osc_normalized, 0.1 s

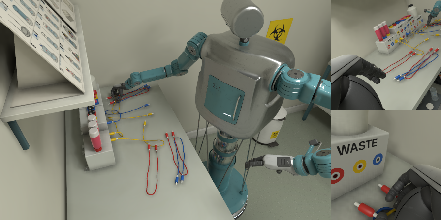R 335 -682 23, 52 1 -85, 2 -100 0, 12, tips 17 28 106, 18 66 107, 6 44 74. L 292 327 250, -18 -34 -92, -64 75 -15, 96, tips 15 12 123, 21 -106 124, 4 -106 125. Base. Camera 920 491 978, -51 -58 -64, -75 66 0

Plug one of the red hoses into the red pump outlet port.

[0.000, 0.000, 0.000, 0.000, 0.000, 0.000, 0.75, 0.000, 0.000, 0.000, 0.000, 0.000, 0.000, 0.000, 0.000, 0.000, 0.000, 0.000, 0.000, 0.000, 0.000, 0.000, -1.00, 0.000, 0.000, 0.000, 0.000, 0.000, 0.000, 0.000, 0.000, 0.000, 0.000, 0.000, 0.000]
